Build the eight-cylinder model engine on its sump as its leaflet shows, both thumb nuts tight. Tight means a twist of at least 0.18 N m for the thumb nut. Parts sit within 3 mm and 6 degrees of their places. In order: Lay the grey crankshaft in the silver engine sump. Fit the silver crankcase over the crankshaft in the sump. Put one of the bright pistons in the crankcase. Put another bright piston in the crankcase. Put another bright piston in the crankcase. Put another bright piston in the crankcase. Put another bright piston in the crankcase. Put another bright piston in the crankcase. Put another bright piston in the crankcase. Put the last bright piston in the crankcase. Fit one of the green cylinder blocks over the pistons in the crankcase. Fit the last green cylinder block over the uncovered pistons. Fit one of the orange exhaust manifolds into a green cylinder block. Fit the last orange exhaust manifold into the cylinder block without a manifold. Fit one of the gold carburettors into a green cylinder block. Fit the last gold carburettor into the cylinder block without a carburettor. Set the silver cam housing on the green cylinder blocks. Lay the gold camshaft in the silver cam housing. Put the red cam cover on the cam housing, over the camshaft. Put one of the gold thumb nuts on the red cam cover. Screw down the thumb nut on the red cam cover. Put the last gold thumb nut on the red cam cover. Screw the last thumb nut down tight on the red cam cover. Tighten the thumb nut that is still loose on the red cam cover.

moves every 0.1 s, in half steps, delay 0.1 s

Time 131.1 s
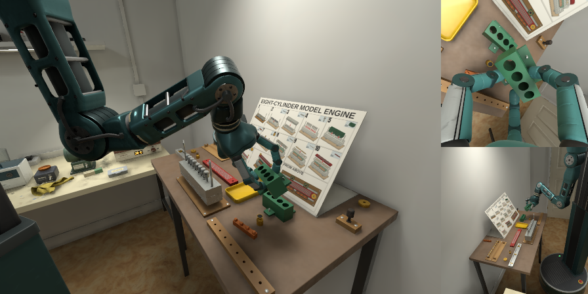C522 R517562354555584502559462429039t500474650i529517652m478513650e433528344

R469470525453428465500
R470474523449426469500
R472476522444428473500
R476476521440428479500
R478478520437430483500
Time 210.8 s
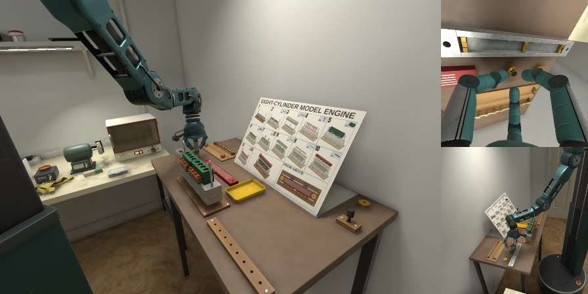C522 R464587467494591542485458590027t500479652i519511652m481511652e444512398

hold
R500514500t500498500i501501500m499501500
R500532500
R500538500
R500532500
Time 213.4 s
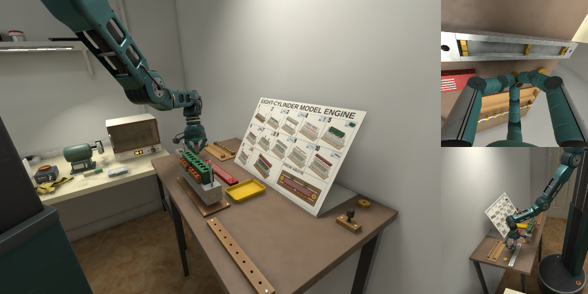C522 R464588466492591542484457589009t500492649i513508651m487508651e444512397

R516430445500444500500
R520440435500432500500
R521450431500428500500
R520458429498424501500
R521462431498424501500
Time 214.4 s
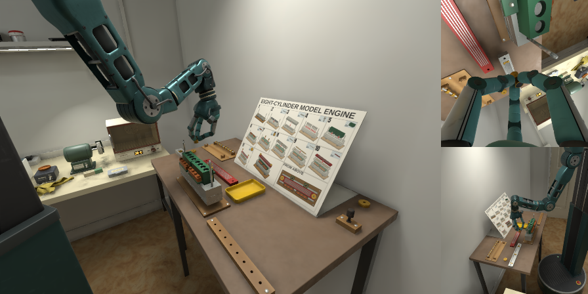C522 R472563434458590510412457521009t500492649i513508651m487508651e445521379

R518496429500422500500
R517510437500430500500
R512520445500442500500
R509528464500462500500
R505532481500478500500
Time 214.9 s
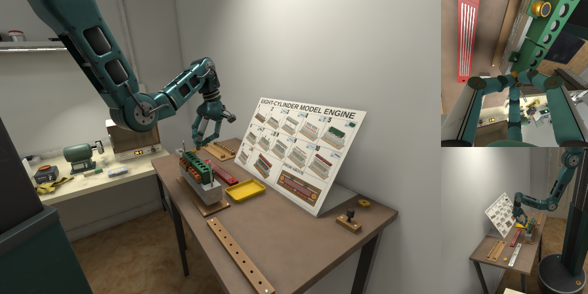C522 R476563416461590483417457464009t500492649i513508651m487508651e444524371

R501522493
hold
hold
R500500500
hold
R497502497
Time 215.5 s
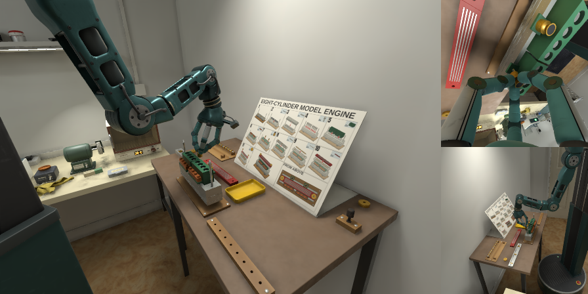C522 R477568414463591480421457457009t500492649i513508651m487508651e443525369

R494506496
R492506497
R492506497501500502500
R495506498
R499508498
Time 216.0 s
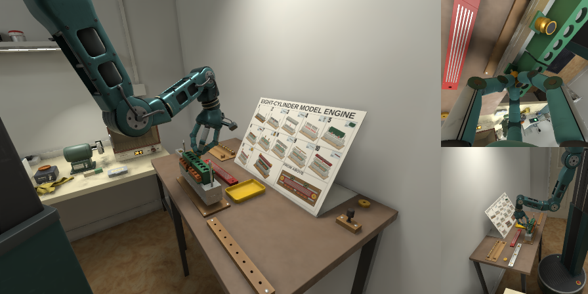C522 R475569413462590480421457457009t500492649i513508651m487508651e442525368

R502508499
R500508500
hold
hold
hold
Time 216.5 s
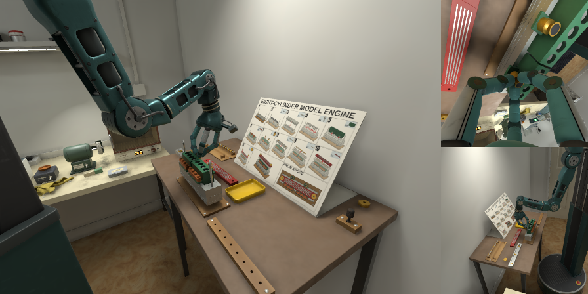C522 R475571413462590480421457457009t500492649i513508651m487508651e441525368

R503500501t500499500i492495496m508495496
Rt500494502i497498498m503498498
R505500502t500489503i503502500m497502500
Rt500488503i506503501m495503501
Rt500492502i506503501m495503501
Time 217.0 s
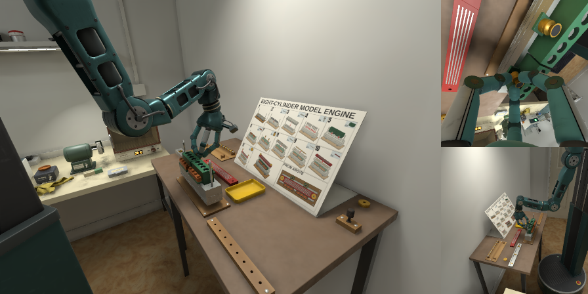C522 R476571413462590480421457457017t500484651i515509651m485509651e442525368

R501500502
Ri501501501
hold
R500496500t500496500i502501500m497502500
R500480500t500491500i507504499m493504500
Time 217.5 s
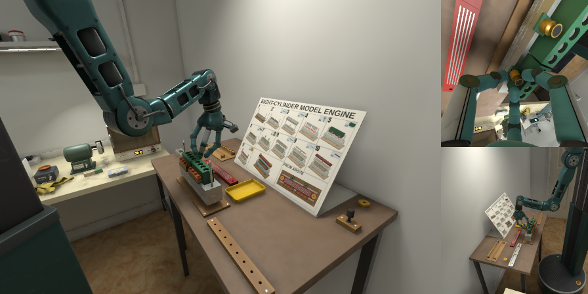C522 R476571413462590480421457457027t500478652i519511653m481511652e442525368

R499460503t500486500i512507499m488507500
R493438514501500497500t500487500i512507500m488507500
R484428529503498492500
R468440557507498486500t500496500
R453462585510498483500i502501500
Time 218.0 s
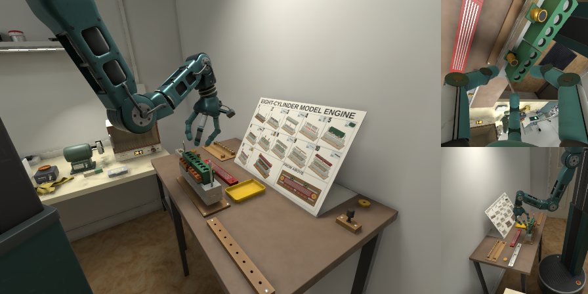C522 R474558417466592481420461455058t500462652i532518652m467519652e443524371

R442492605511498480500
R437518613512500478500
R435542614513500475500
R440560610513498475500
R445578601514498477500
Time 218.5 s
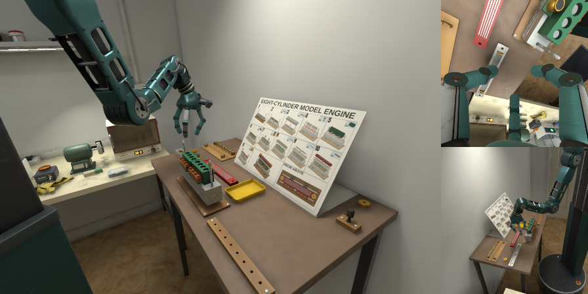C522 R459561445485598491414483451060t500461652i533519652m467519652e437522381

R450590593514498481500
R459598574511500485500
R472598553508500488500
R484582529506500493500
R494558511
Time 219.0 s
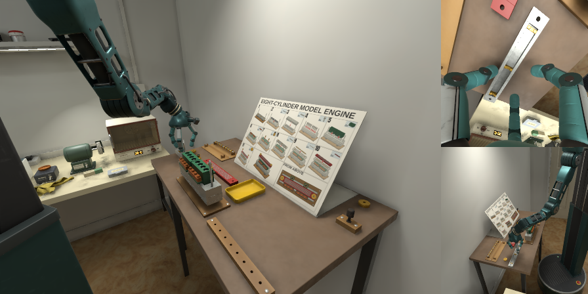C522 R449584465500600498414499449060t500461652i533519652m467519652e430518390

R501532502
hold
hold
hold
R500516500
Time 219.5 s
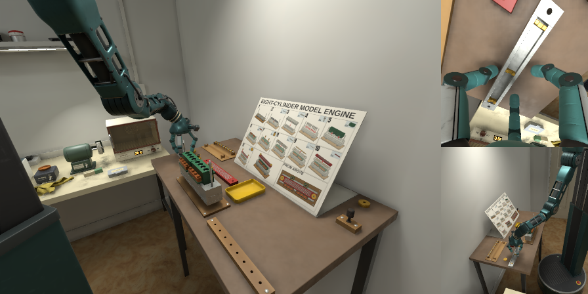C522 R449589465500600499414500450060t500461652i533519652m467519652e430517392

R500530500502500499500
R500534500
R500530500
R500518500
hold
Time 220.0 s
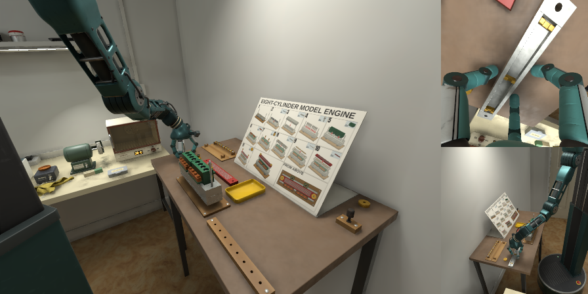C522 R449596465500600500414500450060t500461652i533519652m467519652e430516394

R500500500
hold
Rt500503500i498499500m502499500
Rt500508500i493496500m507496500
Rt500512500i490494500m510494500
Rt500510500i490494500m510494500
Rt500502499i498499499m502499499
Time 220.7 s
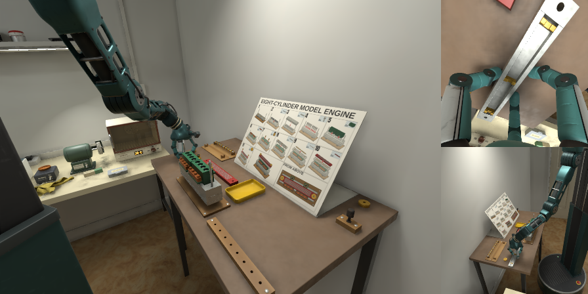C522 R449596465500600500414501450046t500468653i527516653m473516653e430516394

Rt500506496i493496496m506497496
Rt500511495i488493494m511493494
hold
Rt500514496i489493496m510494497
Ri491494497m508495498
Rt500514496i492494497m507495498
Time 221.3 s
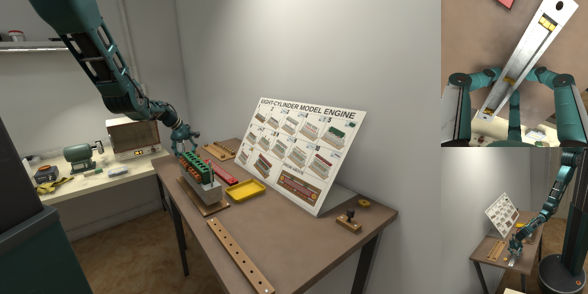C522 R449597465500600500414500450040t500468652i522513651m478513650e430516394

Ri493494497m507495497
Ri493494497m506494497
Ri493494497m506494497
Ri494493497m506494497
Ri494493497m506493497
R501498502i494493497m505493497
Ri494492497m505493497
Ri495492497m505492497
Ri495492497m505492497
Ri490494496m509495496
R500490500
R500474500
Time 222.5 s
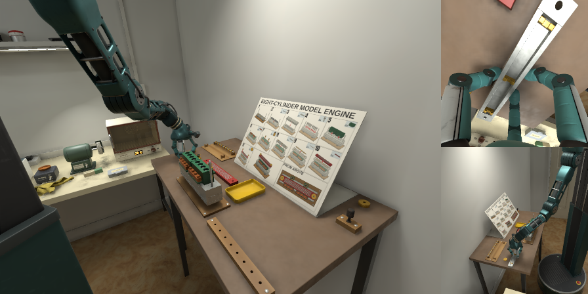C522 R449596465500600500414500450039t500467653i522513651m478513650e430516394

R500446500
R501420497
R502394490
R505376485
R508370473
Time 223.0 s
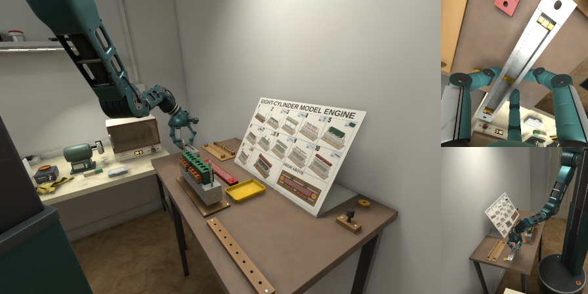C522 R449578464500600501414501450038t500467653i521512651m479512650e429519390

R513372460i493495496m507495497
R520382439
R526394422
R532416402498502501500i493495497m506495497
R537440387m508495497
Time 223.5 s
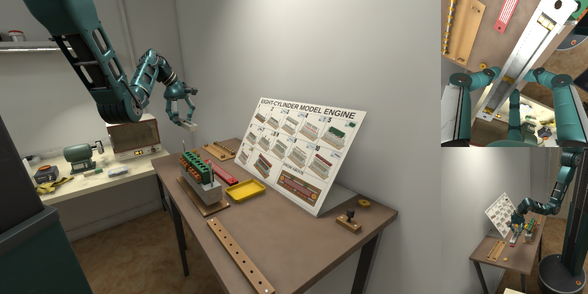C522 R454548450500600501414501450037t500467653i521512650m479512650e431521384

R539466377
R542488372
R543506369
R542522372
R537534382497502499500
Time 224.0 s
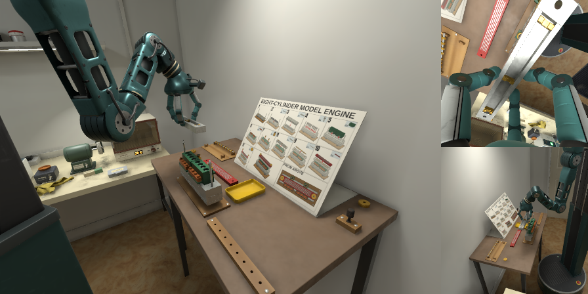C522 R464543419500600501413500450037t500467653i521512650m479512650e431527364

R531540398
R523538421
R515534448
R508524473
hold
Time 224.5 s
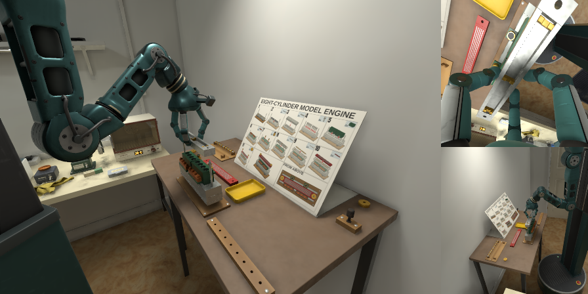C522 R470553398500600500413500451037t500467653i521512650m479512650e422528343

hold
hold
hold
R499500498502500499500
R499504498503500497500
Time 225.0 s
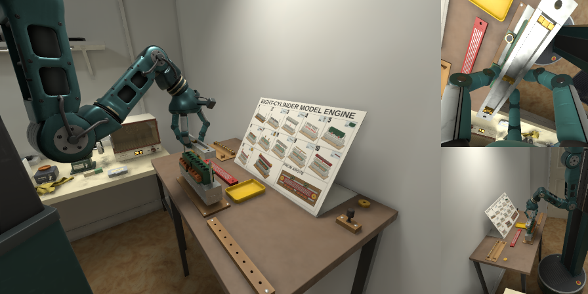C522 R471554397500600500413500451037t500467653i521512650m479512650e420527342

R499508498503500497500
R499508498
R499508498502500499500
R500508500
R500508500
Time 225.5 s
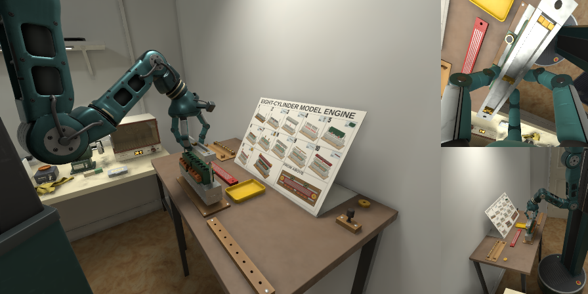C522 R470556397502600502413502451037t500467653i521512650m479512650e419527340

R500508500
R500506500
hold
hold
hold
R499512498t500513495i494496497m506497497
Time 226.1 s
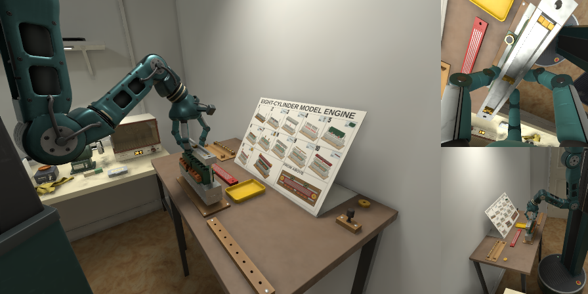C522 R471558397502600502413502451037t500467653i521512650m479512650e418527339

R499528498t500512496i495497498m505497498
R499536498i496498498m504498498
R500532500t500511497m503498499
R500520500i497498499
Rm503498499
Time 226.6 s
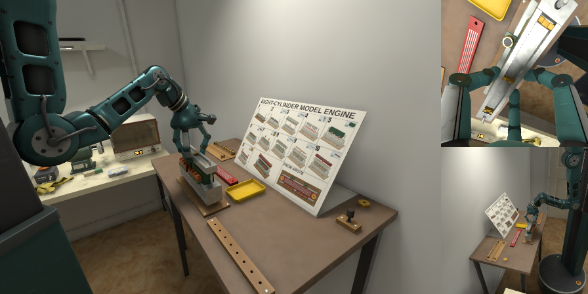C522 R471565397502600502413502451038t500466653i521512650m479512650e416526337

Rt500510497
Ri497498499m502499499
R500500500
R500502500t500507498i501500500m499501500
Rt500501499i507504501m493504501
Rt500497500i511506502m490506502
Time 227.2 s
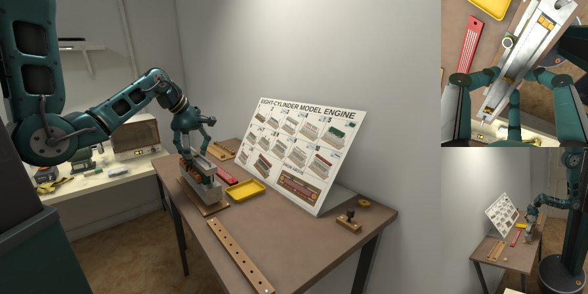C522 R471566397502600502413502451039t500466653i521512651m478512651e416526336

R500498500t500496500i511506502m490506502
R498496501t500496500i507504501
R498492501t500498499i503502500
R500480500
R500468500t500501500
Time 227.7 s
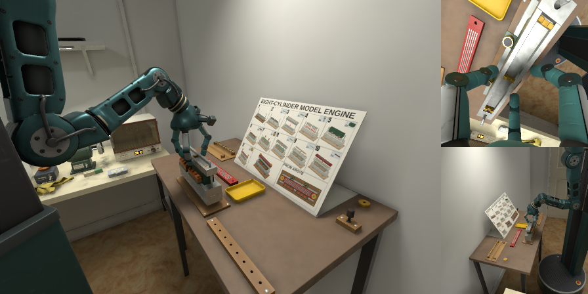C522 R470565397502600502413503451059t500462653i533519653m467519653e416526336

R500476500i499500500
R500490500
hold
hold
R502482506t500503500i498499500m503498500
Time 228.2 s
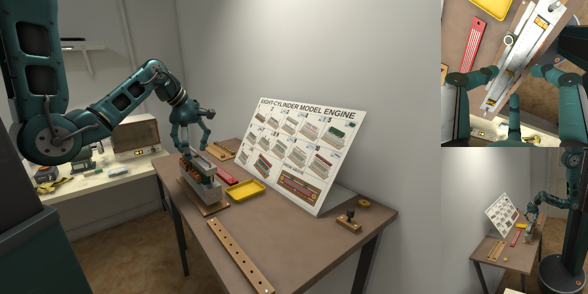C522 R470561397502600502413503451059t500463653i533519652m467519653e417526338

R504466514t500505500i496498500m505497500
R508464540t500505500i496498500
R512476569498500501500t500505500i496498500m505497500
R518498601i496498500
R524524620499500503500t500503499i496498499m504497499
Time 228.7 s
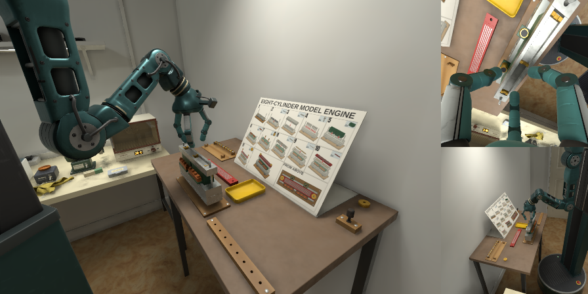C522 R472554407502600502413503451047t500469652i528516652m473516653e424528346

R524550624t500501500i499499500m501499500
R521568617i499499500
R517580597500500500500
R513582573
R510572544
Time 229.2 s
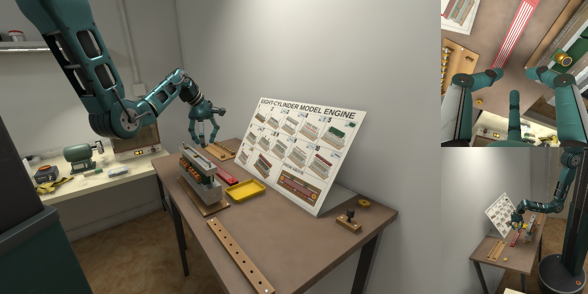C522 R478570436500600500413500451042t500471652i526515652m475515653e435526367

R504554520
R500530504
hold
hold
R502500499
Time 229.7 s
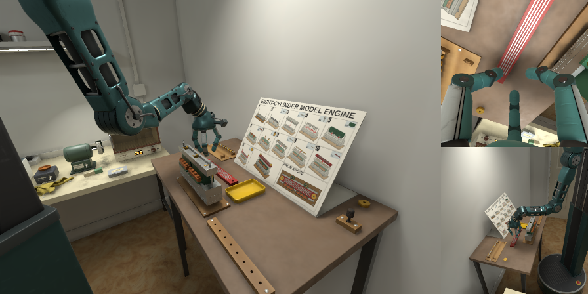C522 R478579440501600500413501451042t500471652i525515652m475515653e436525371

B501500500
B509500500
B524500500
B540500500
B551500499
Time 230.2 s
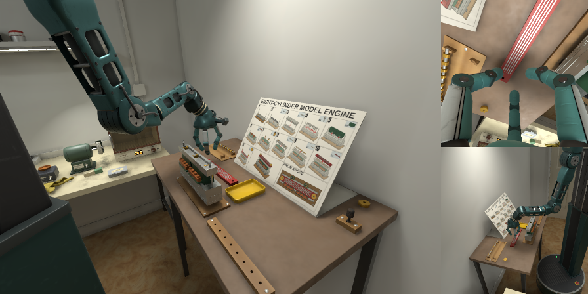C522 R480578444501600501413502451042t500471652i525515652m475515653e437525374

B555500499
B552500499
B541500499
B525500500
hold
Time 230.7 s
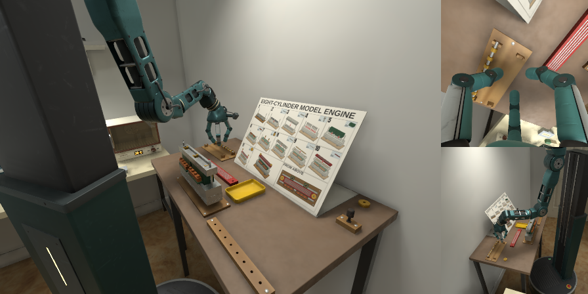C522 R491580469500600500413500451042t500471652i525515652m475515653e447525398

hold
hold
hold
hold
hold
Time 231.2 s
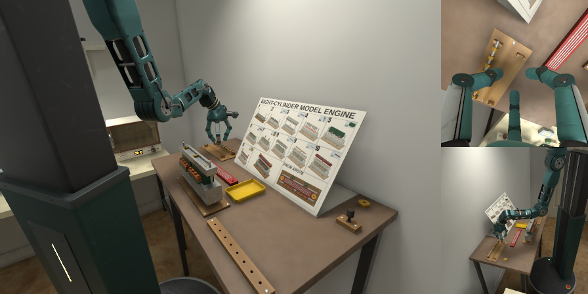C522 R491579468501600501413501451042t500471652i525515652m475515653e448525400

hold
hold
hold
hold
R504504514
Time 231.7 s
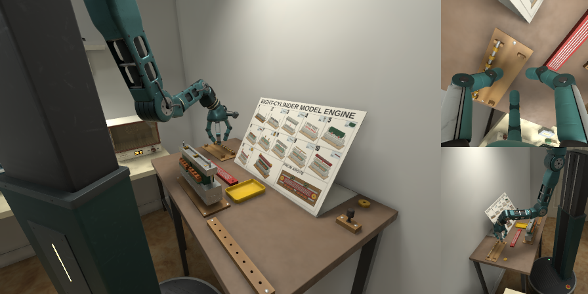C522 R491579469501600501413501451042t500471652i525515652m475515653e448525400

R506508530
R508512551
R510516565
R511522571500500500500
R512526569
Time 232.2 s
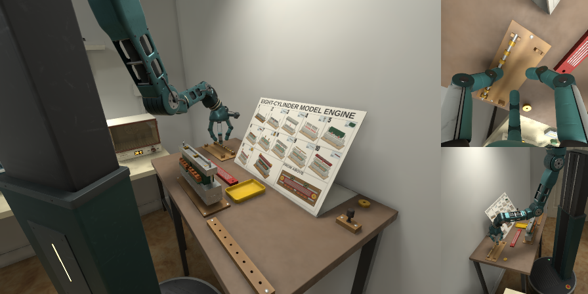C522 R493582480500600500413501451042t500471652i525515652m475515653e451522408

R510526550500500500500
R505524528
R502516510
hold
hold
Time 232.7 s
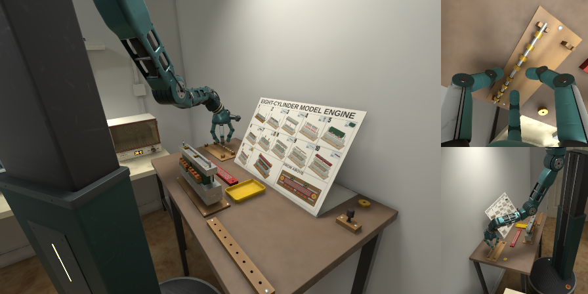C522 R495588489500600500413500451042t500471652i525515652m475515653e455516420

R500514500
R498528501
R498536501
R500530500
R500520500
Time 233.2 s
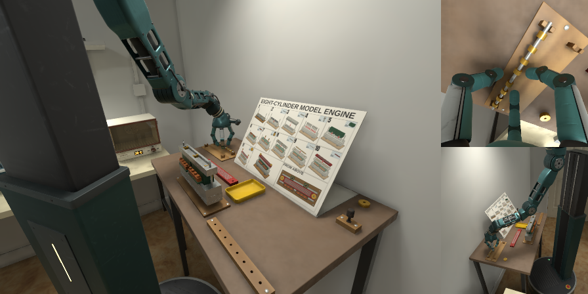C522 R494593489500600500413500451042t500471652i525515652m475515653e456516421

hold
hold
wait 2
R500498500
hold
hold
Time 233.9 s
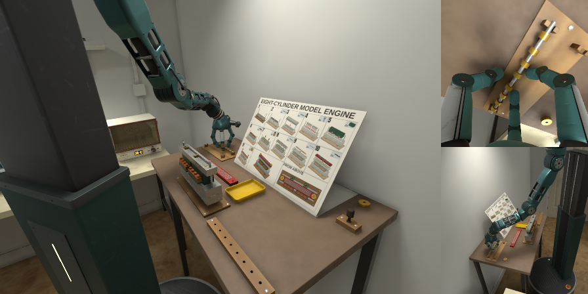C522 R494595489500600500413500451042t500471652i525515652m475515653e456515422

hold
Rt500505500i496498500m505497500
hold
Rt500505500i496498500m505497500
Rt500505500i496498500m505497500
Rt500505500i496498500m505497500
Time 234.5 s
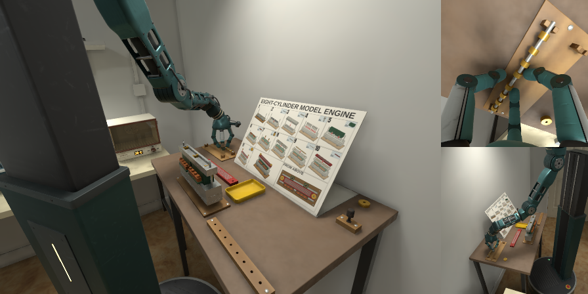C522 R494595489500600500413500451032t500476652i522513652m479512653e456515422

Rt500505500i496498500m505497500
Rt500505500i496498500m501500499
R502500499t500505500i496498500
Rt500505500i501500500
Rt500505500
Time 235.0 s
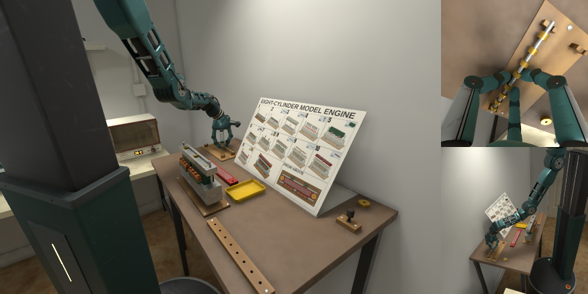C522 R494595489500600500413500451022t500484652i517510653m482511652e456515422

Rt500505500
Rt500505500
Rt500502499i495497499m504498499
Rt500504497i491495496m508495497
Ri491495496
Rt500506497i492496497m508496497
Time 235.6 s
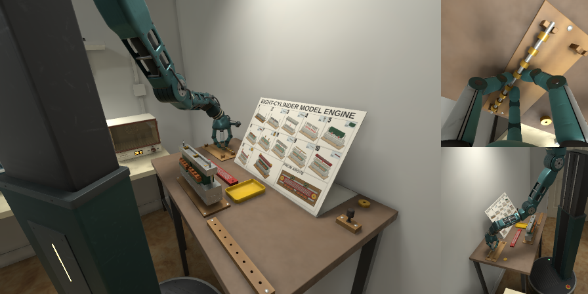C522 R494595489500600500413500451017t500488653i517510652m483510652e456515422

Rt500507497
Ri495497498m505497498
hold
R501488502
R501470502
R501452491
R496442469
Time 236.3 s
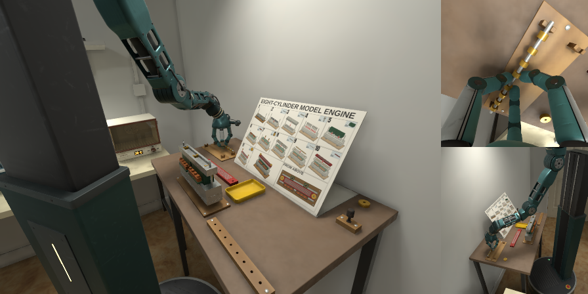C522 R494592489500600500413501451015t500487653i515509652m485509652e455516421

R493430447i494497497m505497497
R490416424
R488406410
R487400401
R487402401
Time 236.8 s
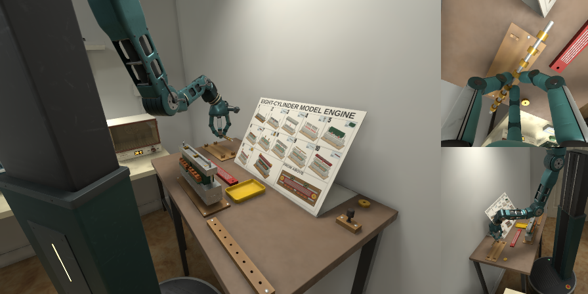C522 R492573474501600501413501451014t500487653i514508651m486508651e450524405

R486412406
R489430418
R491456438
R496478460
hold
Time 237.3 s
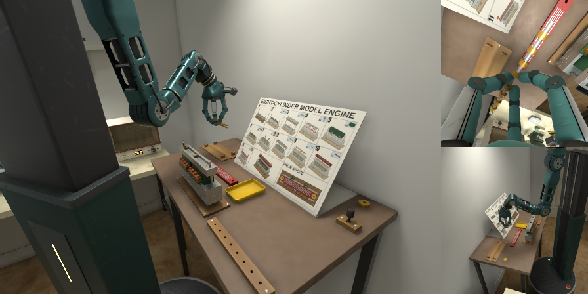C522 R489553453501600501413501451014t500487653i514508651m486508651e446527392

R501498497
R501500502498500501500
hold
B497500500
B486500500
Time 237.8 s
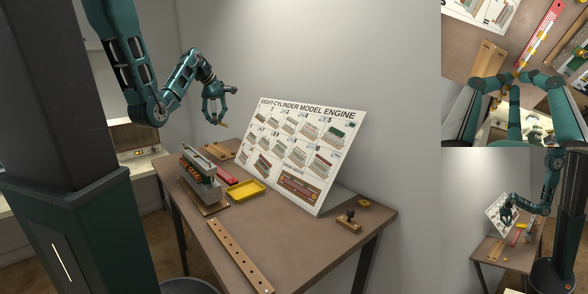C522 R489552450500600500413500451014t500487653i514508651m486508651e446527392

B470500500
R497496493 B455500500
B446500500
B442500499
B445500499
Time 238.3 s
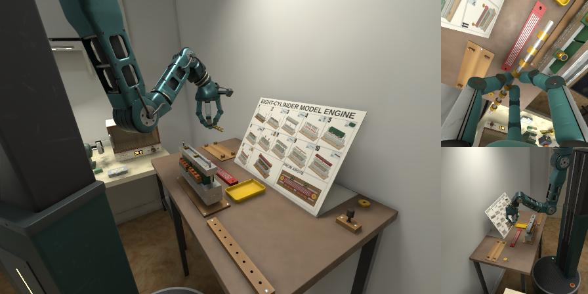C522 R483552436500600499413500451014t500487653i514508651m486508651e440527377

B455500499
B470500500
B486500500
hold
hold
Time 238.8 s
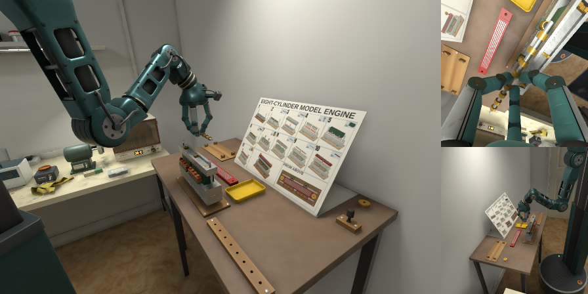C522 R475552416500600500413501451014t500487653i514508651m486508651e432527358

hold
hold
hold
hold
hold
